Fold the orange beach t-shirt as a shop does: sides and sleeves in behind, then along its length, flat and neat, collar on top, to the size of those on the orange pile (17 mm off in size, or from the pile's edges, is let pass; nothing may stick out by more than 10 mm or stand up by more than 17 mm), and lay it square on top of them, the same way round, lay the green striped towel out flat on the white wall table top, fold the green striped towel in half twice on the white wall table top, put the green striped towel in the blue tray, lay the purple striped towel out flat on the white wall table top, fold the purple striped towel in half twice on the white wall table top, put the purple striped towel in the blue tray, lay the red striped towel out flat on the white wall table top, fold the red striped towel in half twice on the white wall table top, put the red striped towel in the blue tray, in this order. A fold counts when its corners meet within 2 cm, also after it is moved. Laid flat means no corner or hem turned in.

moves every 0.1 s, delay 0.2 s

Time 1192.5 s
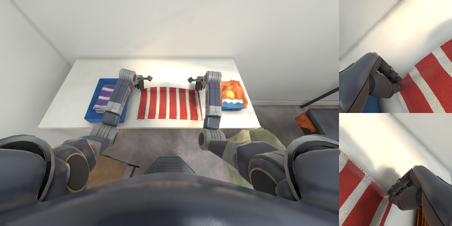C562 R550655382500600496499504600000t515539625i523551626m504549626r488547622l472549609e546620283 L453655385500600496500496400001t514464625i520449626m504448626r487453622l472451609e432617286 E500562

R499490488504500500500 L500489489504500500500
R499487485505500500500 L500488485505500500500
R499486482505500500500 L500486483506500500500
R499487480506500500500 L500486482506500500500
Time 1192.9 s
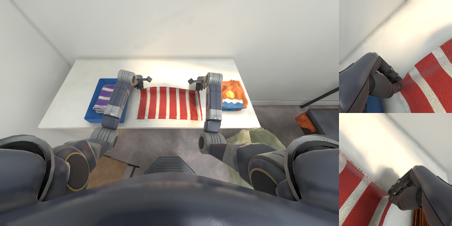C562 R550652379500600500499500600000t515539625i523551626m504549626r488547622l472549609e546622279 L453652382500600500500500400001t514464625i520449626m504448626r487453622l472451609e432618283 E500562

R498489479506500500500 L500489480505500500500
R498491479505500500500 L500491479505500500500
R499492478504500500500 L500492479504500500500
R499493477503500501500 L501493478504500500500
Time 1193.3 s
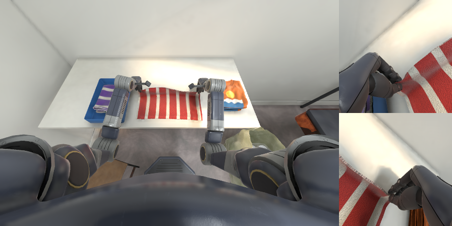C562 R550647371500600509500491600000t515539625i523551626m504549626r488547622l472549609e547626269 L453647374500600509500509400001t514464625i520449626m504448626r487453622l472451609e433623274 E500562

R498495476503500501500 L500495477504500500500
R498496476504500500500 L500496477503500500500
R499498476504500500500 L500498477504500500500
R499501477504500500500 L500500477504500500500
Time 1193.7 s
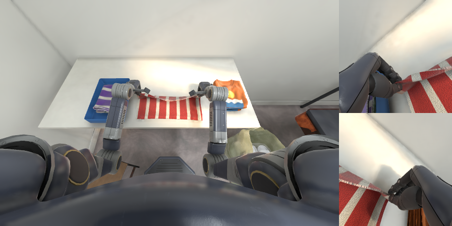C562 R549644361500599515500485599000t515539625i523551626m504549626r488547622l472549609e550629259 L453644365500599515501515401001t514464625i520448626m504448626r487453622l472451609e437627262 E500562

R499504477504500500500 L500504477504500500500
R499506477505500500500 L500507478505500500500
R500509477505500500500 L500508478505500500500
R500510477505500500500 L500509478505500500500
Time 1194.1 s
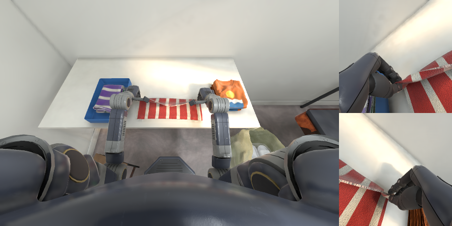C562 R549645352500598521500479598000t515539625i523551626m504549626r488547622l472549609e553630245 L453645356500598521501521402001t514464625i520448626m504448626r487453622l472451609e444629249 E500562

R500510478504500500500 L500511479505500500500
R500511479504500500500 L500512480504500500500
R500513480504500500500e514490470 L500513481504500500500e524491474
R500514481504500500500 L500513482504500500500
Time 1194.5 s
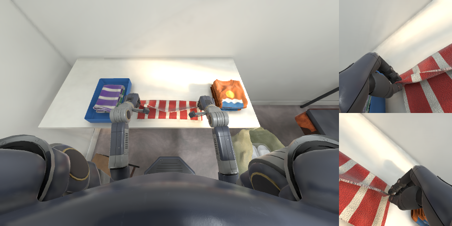C562 R549649343500596528500472596000t515539625i523551626m504549626r488547622l472549609e558627230 L453649347500596529501529404000t514463625i520448626m504448626r487453622l472451609e455628235 E500562

R500513483504500500500 L501513484504500500500
R500512484504500501500 L500512485504500500500
R499510488504500501500 L500510488503500500500
R499507491503500500500 L499507492503500500500
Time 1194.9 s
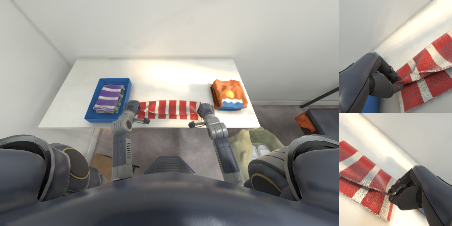C562 R548655335500594534500466594000t515539625i523551626m504549626r488547622l472549609e563623218 L453655341500594534501534406000t514463625i520448626m504448626r487453622l472451609e464624224 E500562

L499504496
R500501498 L500501498m500507497
hold
hold
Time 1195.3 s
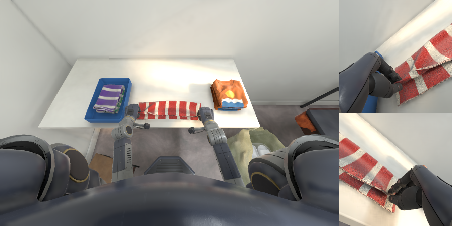C562 R549658333500593537500463593000t515539625i523551626m504549626r488547622l472549609e563620213 L452658338500593538501538407000t514463625i520448626m504448626r487453622l472451609e465622219 E500562

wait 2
R500500497501500500500 L499500498
R500500496 L499500497501500500500
R500501495502500500500 L500500496502500500500
R501501494 L500500496502500500500
